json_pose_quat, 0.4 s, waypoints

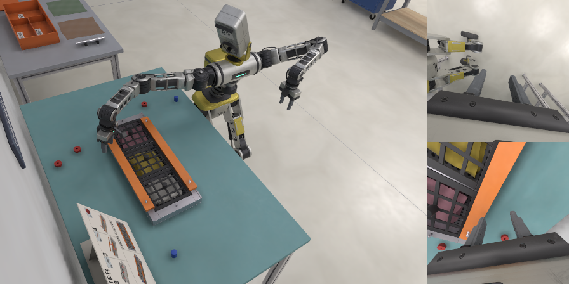R 137 -762 105, -8 -12 -99, 67 -74 4, 53. L 329 163 142, 0 0 -100, 100 1 0, 50. Base. Camera 1197 -1005 1267, -53 43 -73, 55 83 9
{"right": {"position": [0.137, -0.762, 0.105], "rotation": [0.043, 0.932, 0.356, -0.057], "gripper": 0.053}, "left": {"position": [0.329, 0.163, 0.142], "rotation": [0.001, 0.705, 0.709, 0.000], "gripper": 0.050}, "base": [0.000, 0.000, 0.000]}

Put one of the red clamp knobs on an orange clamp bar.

{"right": {"position": [0.059, -0.799, 0.102], "rotation": [0.080, 0.820, 0.555, -0.112]}}
